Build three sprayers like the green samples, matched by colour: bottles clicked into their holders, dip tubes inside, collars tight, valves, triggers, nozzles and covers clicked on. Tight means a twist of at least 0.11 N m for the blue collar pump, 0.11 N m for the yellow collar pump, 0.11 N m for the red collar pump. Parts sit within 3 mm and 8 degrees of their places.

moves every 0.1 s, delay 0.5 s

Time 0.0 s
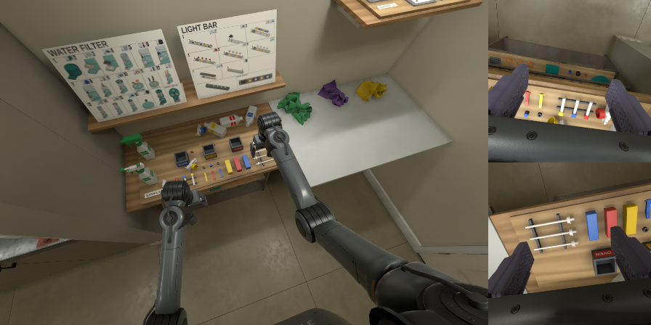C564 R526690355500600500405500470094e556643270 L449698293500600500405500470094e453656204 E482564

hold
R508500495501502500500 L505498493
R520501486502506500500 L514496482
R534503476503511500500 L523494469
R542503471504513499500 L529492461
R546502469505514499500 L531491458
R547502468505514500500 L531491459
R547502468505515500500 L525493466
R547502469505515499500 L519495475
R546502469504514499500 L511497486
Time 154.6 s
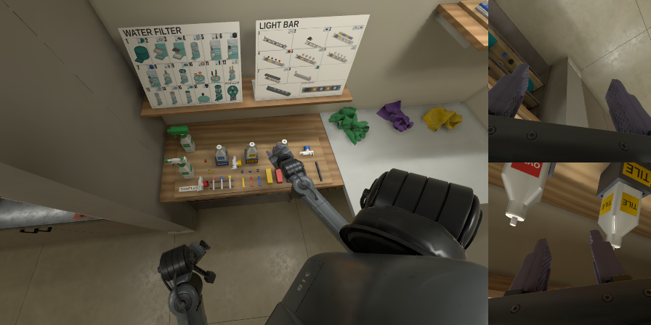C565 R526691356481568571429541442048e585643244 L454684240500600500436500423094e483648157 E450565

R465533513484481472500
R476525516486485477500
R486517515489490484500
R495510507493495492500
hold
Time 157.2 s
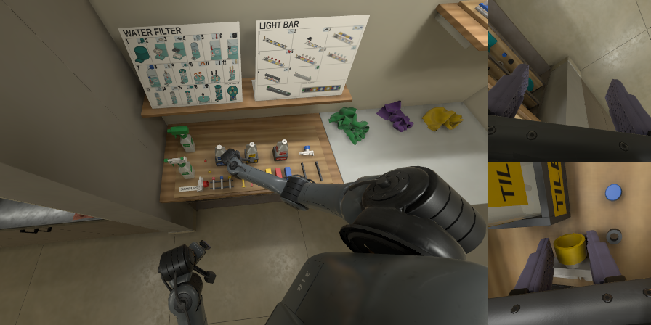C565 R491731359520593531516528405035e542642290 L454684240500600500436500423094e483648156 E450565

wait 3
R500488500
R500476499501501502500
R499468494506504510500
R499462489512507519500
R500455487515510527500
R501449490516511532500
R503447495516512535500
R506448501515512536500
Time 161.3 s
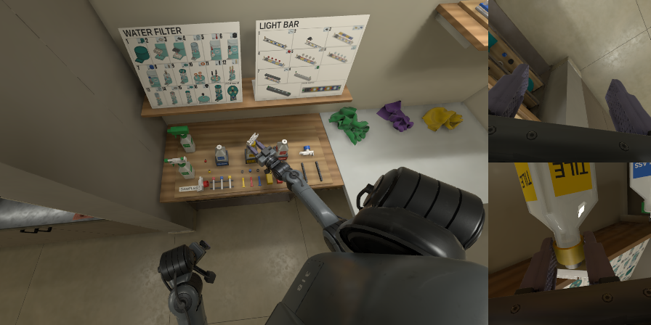C565 R506695371437508578422500437034e572648257 L453684240500600500436500423094e483648156 E450565

hold
hold
hold
hold
R500500500
hold
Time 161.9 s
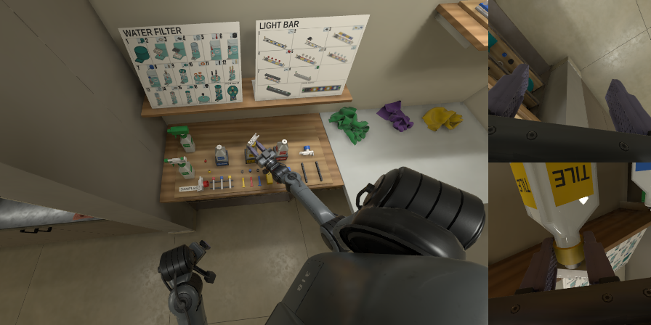C565 R506695371437500578422500437034e572648258 L453684240500600500436500423094e483648156 E450565

hold
R507495490
R513490480500500499491
R506485473497500496500
R492478473495500491500
R476473474496498480500
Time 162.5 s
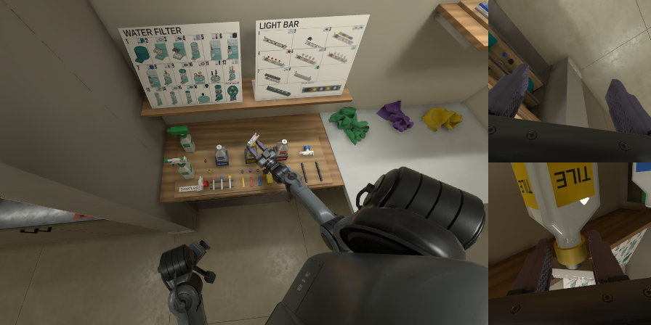C565 R506695371437500578422500437045e572648258 L454684240500600500436500423094e483648156 E450565

R468473475498496470500
R467478482499493464500
R470486490499489462500
R477495500498486462500
R483502505497484463500
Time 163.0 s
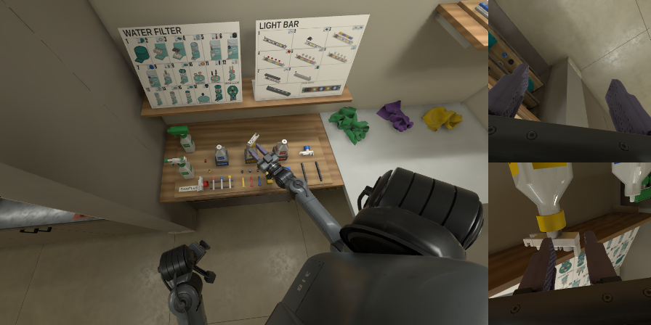C565 R504686357438515577423509436036e577644241 L453684240500600500436500423094e483648157 E450565

R490506508497484468500e494508542
R496508509497486475500
R499506505497492486500
R500502502
hold
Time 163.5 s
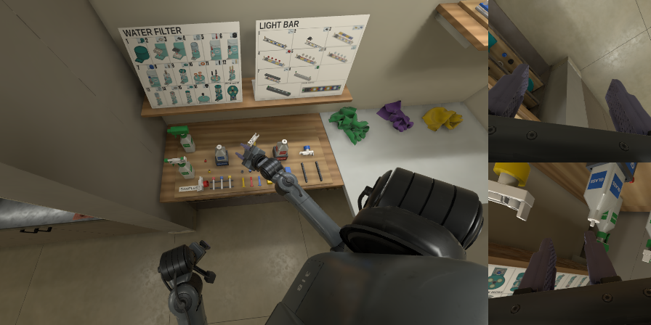C565 R490679353448557563462551423036e576646249 L454684240500600500436500423094e483648156 E450565

hold
hold
R500495500e501495500 L500495500e500495500
R500487500e501487500 L500487500e500487500
R500480500e500481500 L500480500e500481500
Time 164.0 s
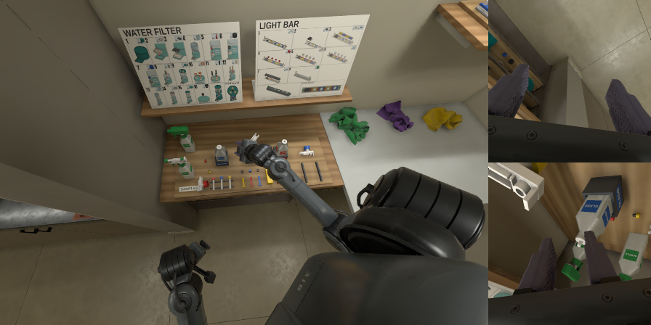C564 R494686358456571555484554418036e579652261 L458689243500600500435500424094e486653159 E450565

R500476500e500480500 L500476500e500480501
R500476500e500480500 L500476500e499480501
R500478501e500480500 L500478500e499480500
R500481500e500480500 L500481500e500480500
R500484500e500480500 L500484500e501480499
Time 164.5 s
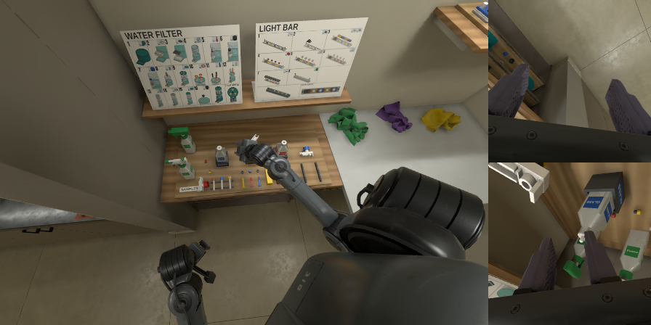C565 R489679356455571555484554418036e575645259 L454681240500600500436500423094e483646157 E450565

R500491500e500484500 L500491500e501484499
Re500493500
hold
hold
hold
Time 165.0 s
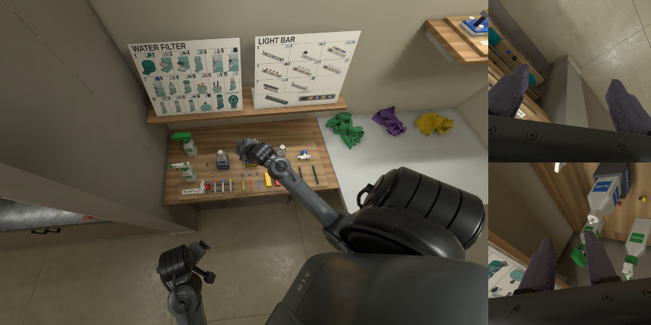C565 R493677359455571555484554417036e579644262 L458679243500600500436500423094e487645160 E450565

R500500501500499498500
R501506506498492489500
R502511512496485480500
R506514518494480476500
R511517519492476474500
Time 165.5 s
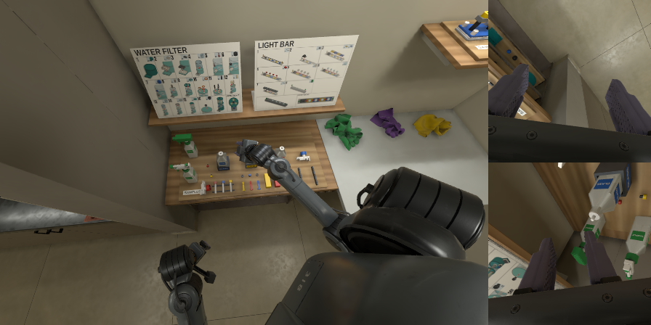C565 R490685355456571555484554418036e576650258 L455687239500600500435500424094e483651156 E450565

R515518518490474475500
R519517517489473477500
R523515513487473479500
R525512509486473481500
R523508505487476485500e474487524
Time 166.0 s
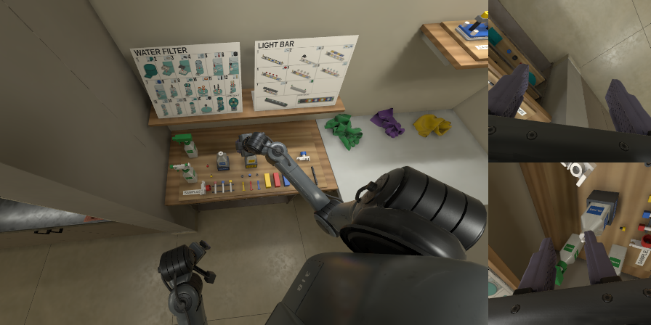C565 R493691362470588537527545415036e566651274 L455687239500600500435500424094e483651156 E450565

R520505502489481489500
R512503500494489493500
hold
hold
hold
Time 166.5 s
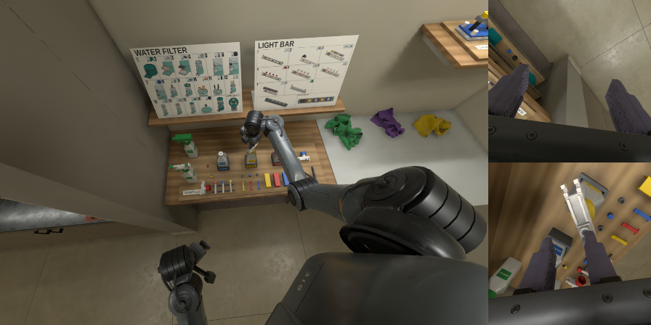C565 R505698369495600506576508436036e546645291 L454687240500600500435500424094e483651156 E450565

R500511500
R500522500499500500500
R502524500
R501519500
R500511499
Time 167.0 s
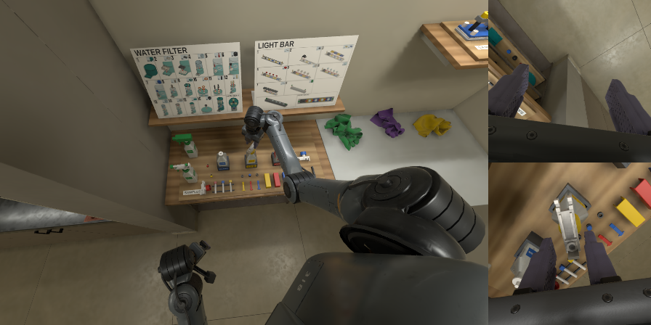C565 R508699369500600501583500444036e545643294 L455687239500600500435500424094e483651156 E450565

hold
R499500501
R500500500500500501479
R500500500
hold
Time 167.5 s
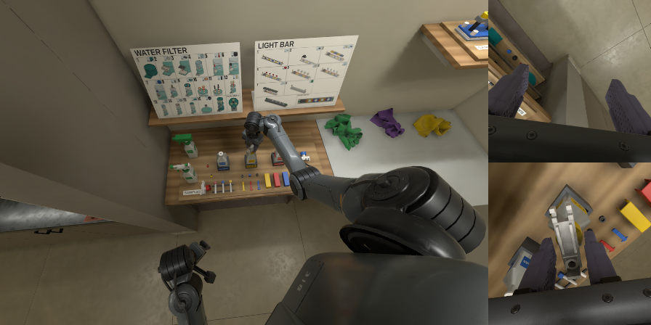C565 R509709368501600500583499444036e551643297 L455687239500600500435500424094e483651156 E450565

hold
hold
hold
R500500500500501500500
R500501500500508500500
R500502500500517500500
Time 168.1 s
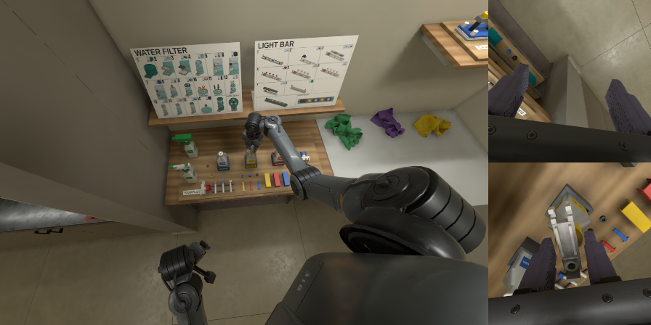C565 R508710368500600500583500444031e551643297 L455687239500600500435500424094e483651156 E450565

R500502500500531500490
R500502500500543500500
R500502500500548500500
R500502500500550500500
R500502500500550500500
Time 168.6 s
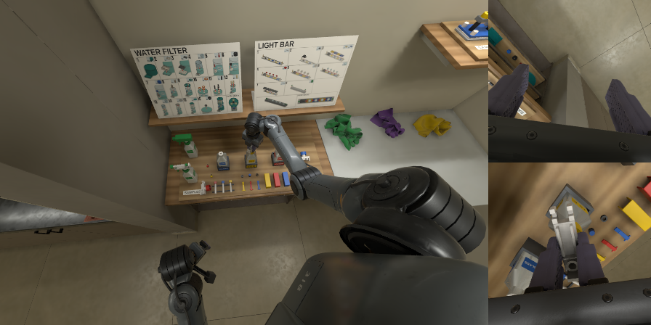C565 R508710369500600500577500437021e550643296 L455687239500600500435500424094e483651156 E450565

R500502500500550500500
R500502500500550500500
R500502500500550500500
R500501500500550500500
R500501500500550500500
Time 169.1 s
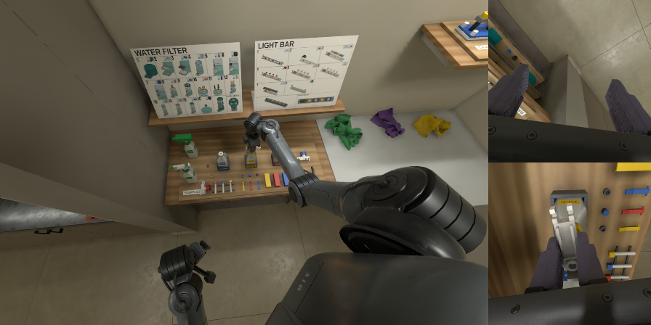C565 R508710369500600500506500400021e549646290 L455687239500600500435500424094e483651156 E450565

R500501500500550500500
R500501500500550500500
R500501500500550500500
R500501500500549500500
R500501500500549500500
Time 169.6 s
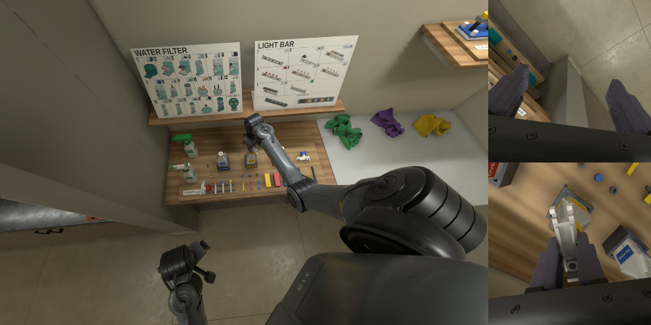C565 R508710369500600500423500436021e548646287 L455687239500600500435500424094e483651156 E450565

R500501500500545500515
R500500500500528500500
hold
hold
hold
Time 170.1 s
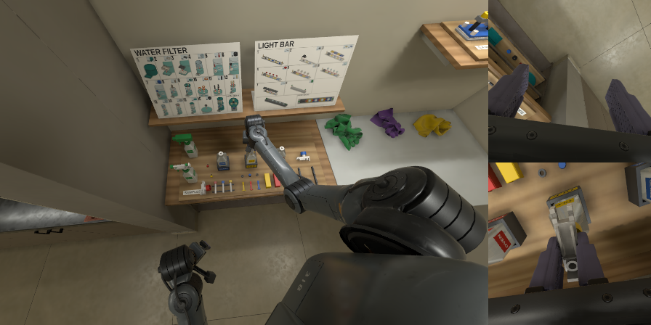C565 R508710369500600500403500525021e544646288 L455687239500600500435500424094e483651156 E450565

hold
hold
hold
R500490500500493500500
R500481500500485500500
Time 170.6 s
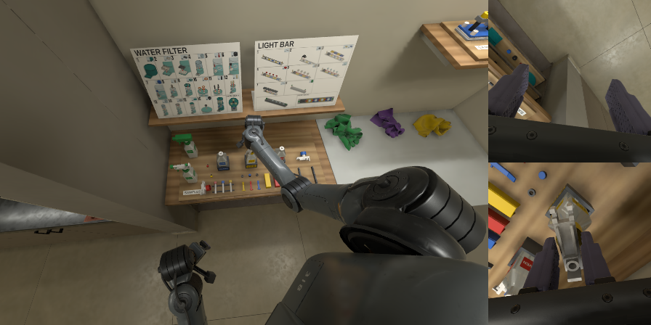C565 R508710369500600500417500556036e543645288 L455687239500600500435500424094e483651156 E450565

R501481500500481500500
R500486500499478500500
R500492500499466500500
R500497500500453500500
R500500499500447500500
R500500500500446500500
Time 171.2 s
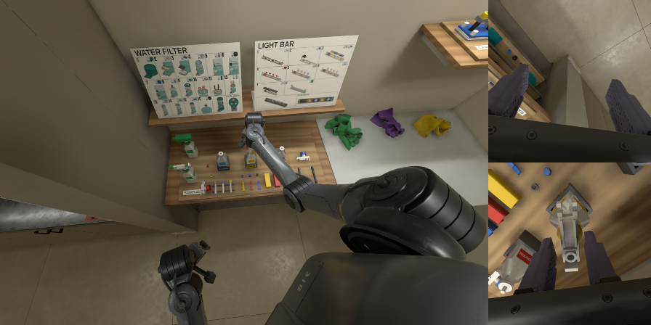C565 R508704369500600500408500540036e546646288 L455687239500600500435500424094e483651156 E450565

R500500501500445501500
R500500500500445500500
R499500500500446500500
R500500501500446500500
R500500500500446500500
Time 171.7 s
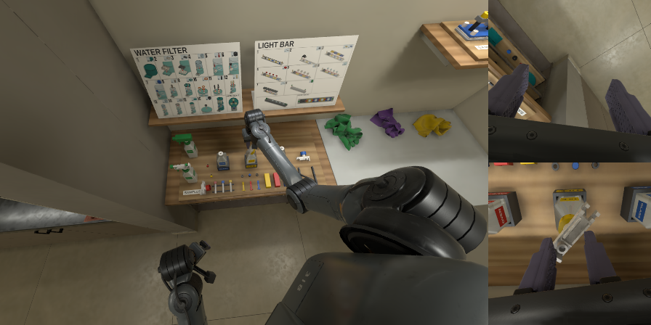C565 R508702368500600500410500457036e548646287 L455687239500600500435500424094e483651156 E450565

R500500500500446500500
R500500500499446500500
R500500500500448500500
R500503500500460500500
R501507500500474500500
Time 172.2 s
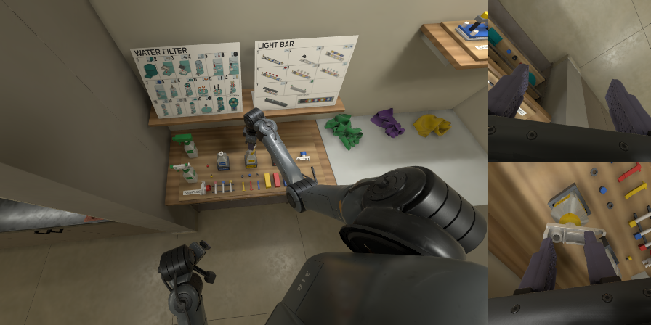C565 R508702369500600500492500400036e547646288 L455687239500600500435500424094e483651156 E450565

R500511500500481500500
R500515499500483500500
R500515500500486500500
R500512500500490500500
R500507500500495500500
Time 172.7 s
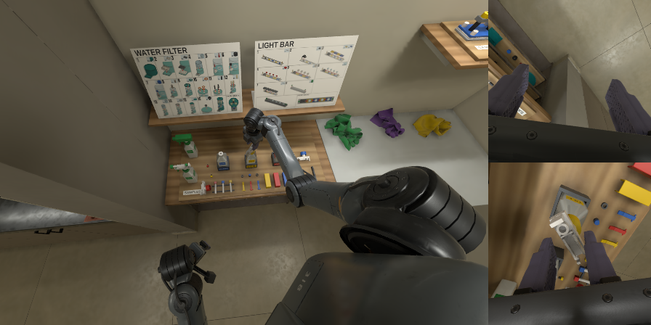C565 R508703369500600500567500426036e547645292 L455687239500600500435500424094e483651156 E450565

hold
hold
R500499501500500501479
hold
hold
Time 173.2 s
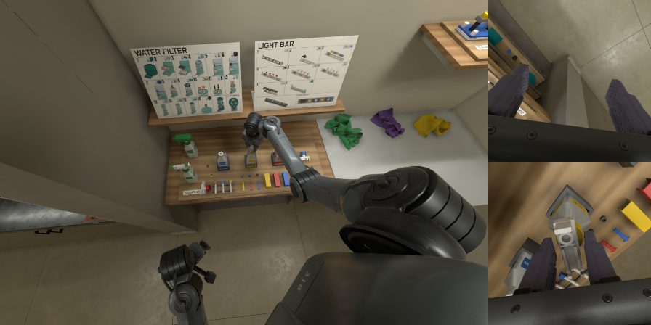C565 R508710368500600500583500444036e551644295 L455687239500600500435500424094e483651156 E450565

hold
hold
hold
hold
hold
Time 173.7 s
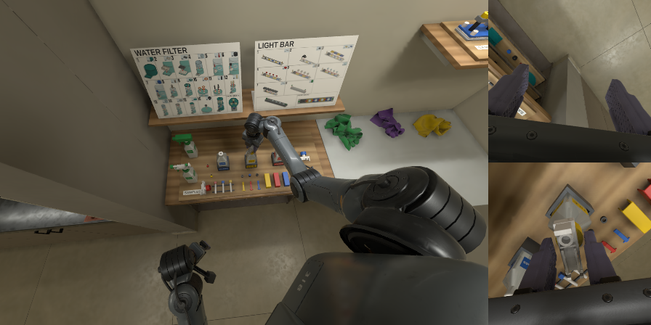C565 R508710369500600500583500444036e551644295 L455687239500600500435500424094e483651156 E450565

R500502500500508500492
R500503500500518500500
R500503499500531500500
R500503499500543500500
R500503499500549500500
R500503499500550500500
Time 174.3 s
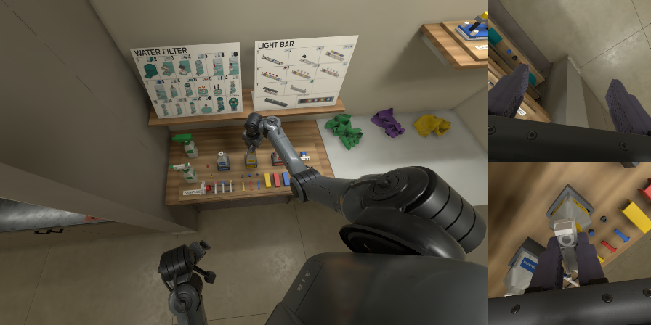C565 R508710369500600500580500440021e550644295 L455687239500600500435500424094e483651156 E450565

R500503500500550500500
R500503500500550500500
R500502500500550500500
R500502500500550500500
R500502500500550500500
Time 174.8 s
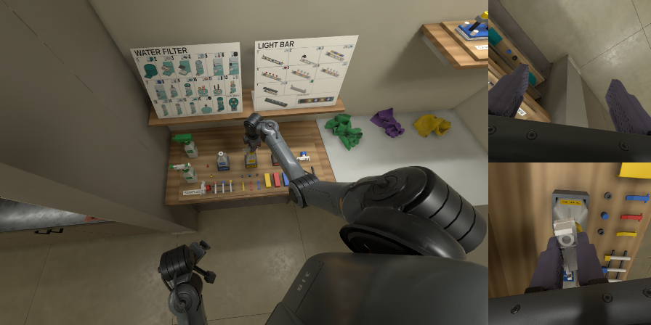C565 R508710369500600500516500401021e549646290 L455687239500600500435500424094e483651156 E450565

R500502500500550500500
R500502500500550500500
R500502500500550500500
R500502500500550500500
R500502500500550500500
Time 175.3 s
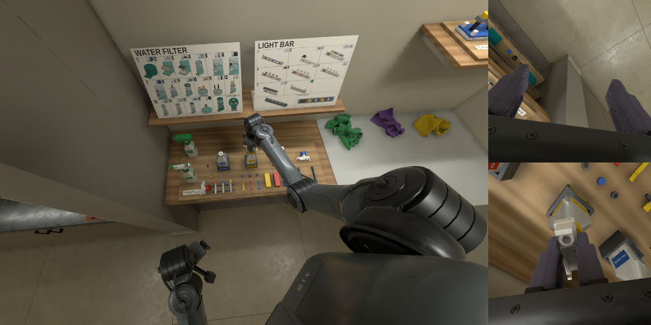C565 R508710369500600500430500429021e548646287 L455687239500600500435500424094e483651156 E450565

R500502500500550500500
R500501500500547500515
R500501500500529500500
R500501500500511500500
hold
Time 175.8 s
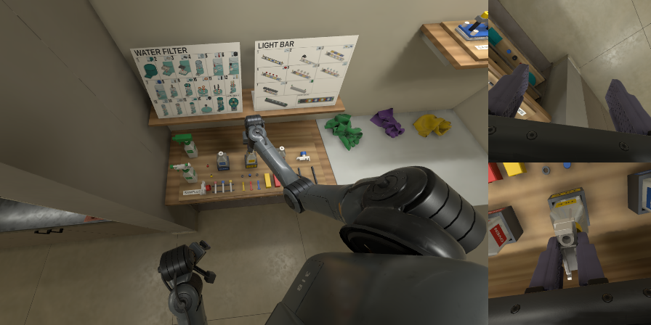C565 R508710369500600500401500515021e544646288 L455687239500600500435500424094e483651156 E450565

hold
R500500500
R500498500500498500500
R500490500500492500500
R500482500500485500500
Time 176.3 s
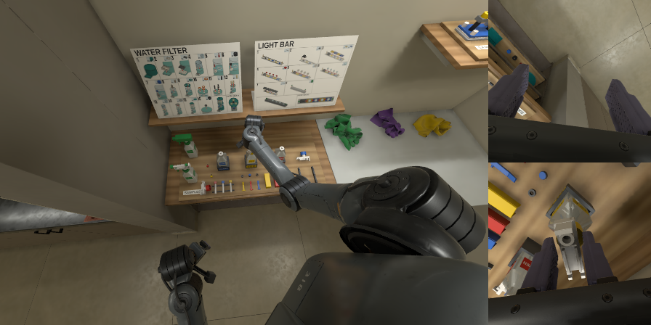C565 R508711368500600500418500557036e542645289 L455687239500600500435500424094e483651156 E450565

R500481500500482500500
R500486500500479500500
R500492500500466500500
R500497500500452500500
R500500500500447500500
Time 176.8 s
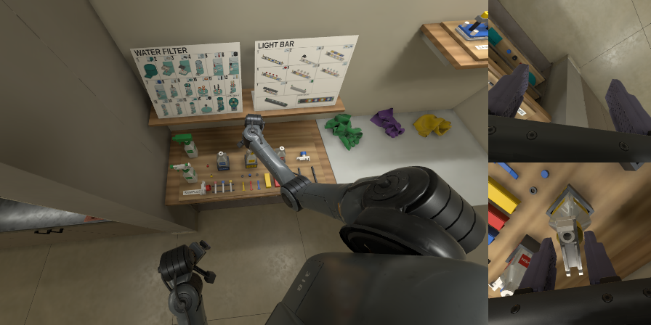C565 R508706369500600500411500546036e544645289 L455687239500600500435500424094e483651156 E450565

R500501500499446500500
R500501500499446500500
R500500500500445501500
R500500500500445501500
R500500500500446500500
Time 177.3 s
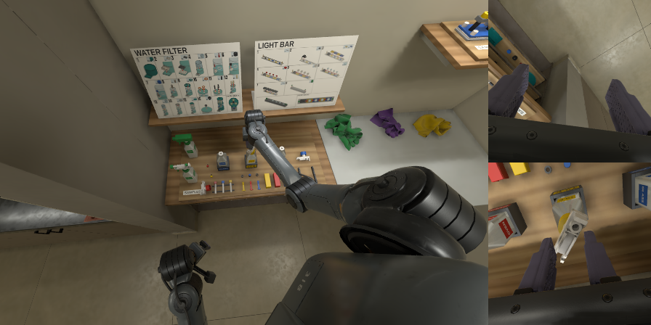C565 R508702369500600500403501476036e547646288 L455687239500600500435500424094e483651156 E450565

R500499500500446500500
R500500500500445500500
R500500500500445500500
R500501500500448500500
R500503500500461500500
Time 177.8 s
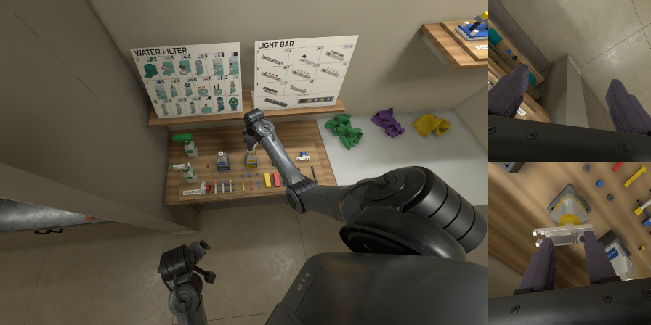C565 R508702369500600500471500404036e547646287 L455687239500600500435500424094e483651156 E450565

R500506500500475500500
R500511500500481500500
R500516500499482500500e505500504
R500515500500486500500e505500504
R500512500500490501500
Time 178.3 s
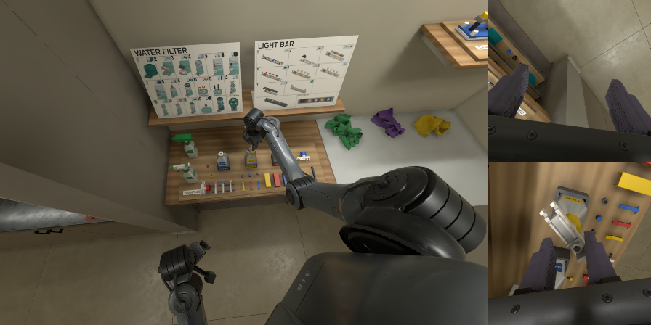C565 R508703368500600500561500421036e547645290 L455687239500600500435500424094e483651156 E450565

R500506500
R500502500500499500500
hold
R500500500500500500479
hold
